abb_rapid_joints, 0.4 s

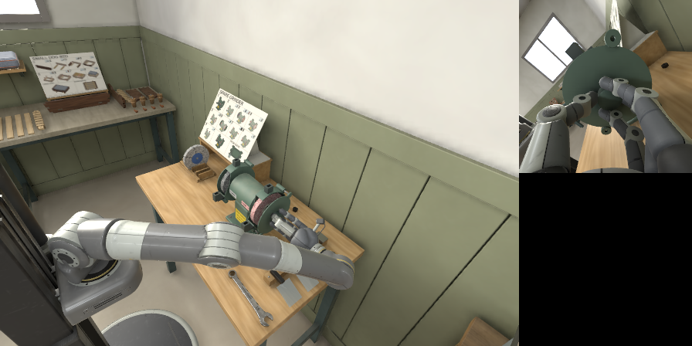R joints 47 77 24 49 -13 148 -51, 638 -164 172, -2 100 0, 71 2 -70, 37, tips 0 -24 174, 30 -1 175, 0 37 179, -30 -2 175. Torso joints 760. Base. Camera 125 -645 882, 52 62 -58, 79 -61 5
MoveAbsJ [46.9,76.8,23.9,49.3,-12.9,148.2,-50.6], vmax, fine, tool0;
g_MoveTo 37.2;
Set_thumb [0.0,-23.8,174.5];
Set_index [30.3,-1.3,175.2];
Set_middle [0.0,36.8,179.4];
Set_ring [-30.3,-1.6,175.5];
Set_torso [760.1];
Set_base [0.0,0.0,0.0];

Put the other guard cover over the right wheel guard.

MoveAbsJ [46.6,76.4,23.4,50.0,-11.4,147.0,-50.2], vmax, fine, tool0;
g_MoveTo 22.2;
Set_thumb [0.0,-3.2,165.9];
Set_index [30.3,2.5,177.8];
Set_middle [0.0,2.2,166.6];
Set_ring [-30.3,3.7,178.1];
